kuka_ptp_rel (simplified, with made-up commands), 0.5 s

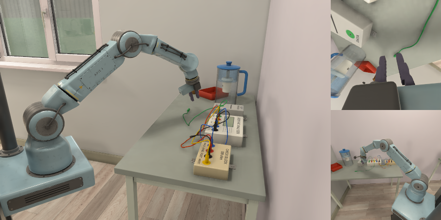R joints -2 48 0 67 -8 50 85, 772 30 899, 38 7 -92, -91 18 -36, 21. Torso joints 426. Base. Camera -16 -880 1268, 51 78 -35, 84 -55 0

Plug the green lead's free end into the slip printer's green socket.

PTP_REL {A1 2.72, A2 1.03, A3 4.50, A4 0.80, A5 12.66, A6 -4.98, A7 9.22}
